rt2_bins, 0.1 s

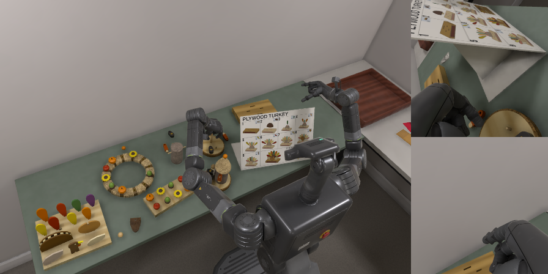R 509 -430 334, 52 63 -57, 77 -64 0, 72, tips 15 -12 123, 15 106 124, 6 44 75, -10 40 66, -22 39 60. L 597 13 120, 16 -4 -99, 23 97 0, 18, tips 15 -24 124, 15 -70 125, 6 -44 74, -10 -40 66, -22 -39 60. Base. Camera -297 657 1374, 55 -37 -75, -48 -87 7

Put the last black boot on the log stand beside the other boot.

0 128 128 128 128 128 128 65 128 128 128 128 128 128 128 128 128 128 128 128 128 128 128 128 128 129 128 128 128 209 128 128 128 128 128 128 128 128 128 128 128 128 128 128 128 128 128 128
